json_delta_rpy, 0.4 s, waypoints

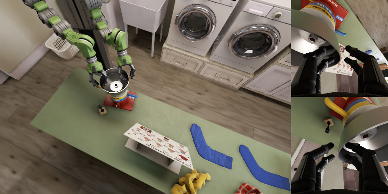R 633 289 294, 47 17 -87, -31 95 1, 28, tips 19 -22 147, 18 22 146, -18 22 146, -18 -22 146. L 577 462 295, 47 17 -87, -31 95 2, 28, tips 19 22 147, 18 -22 147, -18 -22 147, -18 22 146. Base. Camera 1100 555 1080, -43 3 -90, 0 100 3

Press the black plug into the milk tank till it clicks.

{"right": {"position": {"x": -12.3, "y": -4.4, "z": 47.5}, "rotation": {"roll": 0.1, "pitch": 0.0, "yaw": 0.0}, "thumb": {"thumb_x": 0.0, "thumb_y": 0.2, "thumb_z": 0.2}, "index": {"index_x": 0.0, "index_y": 0.6, "index_z": 0.3}, "middle": {"middle_x": 0.0, "middle_y": 0.4, "middle_z": 0.1}, "ring": {"ring_x": 0.0, "ring_y": -0.1, "ring_z": -0.1}}, "left": {"position": {"x": -12.9, "y": -3.8, "z": 47.5}, "grip": 0.23, "thumb": {"thumb_x": 0.0, "thumb_y": 0.1, "thumb_z": 0.0}, "index": {"index_x": 0.0, "index_y": -0.3, "index_z": 0.1}, "middle": {"middle_x": 0.0, "middle_y": 0.1, "middle_z": 0.1}, "ring": {"ring_x": 0.0, "ring_y": 0.2, "ring_z": 0.2}}}
